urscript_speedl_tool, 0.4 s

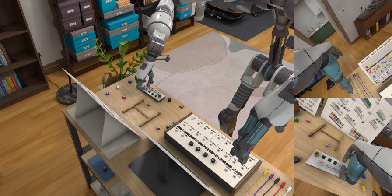R -19 904 1124, 8 100 6, -77 10 -63, 6, tips 24 39 133, 27 75 135, 8 56 78. L 262 453 369, 0 100 0, 86 0 51, 119, tips 22 14 152, 30 -130 154, 6 -130 154. Base. Camera 936, -1 66 75, 100 1 0

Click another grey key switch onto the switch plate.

speedl(in_tool([-0.015, -0.011, -0.021, -0.20, 0.00, 0.02]), a=5) # right
rq_move(247) # right
set_thumb([0.000, 0.007, 0.000]) # right
set_index([-0.002, 0.004, 0.000]) # right
set_middle([0.000, -0.006, 0.034]) # right
speedl(in_tool([0.000, 0.000, 0.000, 0.00, 0.00, 0.00]), a=5) # left
rq_move(0) # left
set_thumb([0.000, 0.000, 0.000]) # left
set_index([0.000, 0.000, 0.000]) # left
set_middle([0.000, 0.000, 0.000]) # left
set_base([0.000, 0.000, 0.000])
